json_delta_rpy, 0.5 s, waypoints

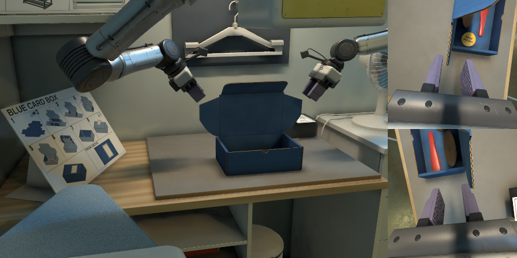R 251 -202 238, 12 57 -81, 99 -16 3, 32. L 338 168 251, 0 -64 -77, -98 17 -14, 32. Base. Camera -768 541 479, 91 -29 -28, -31 -95 -2

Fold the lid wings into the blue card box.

{"right": {"position": {"x": 30.1, "y": -4.8, "z": 8.0}, "rotation": {"roll": 2.1, "pitch": -2.2, "yaw": 0.0}}, "left": {"position": {"x": 7.5, "y": 6.5, "z": -5.0}, "rotation": {"roll": 1.5, "pitch": 4.8, "yaw": 0.3}}}
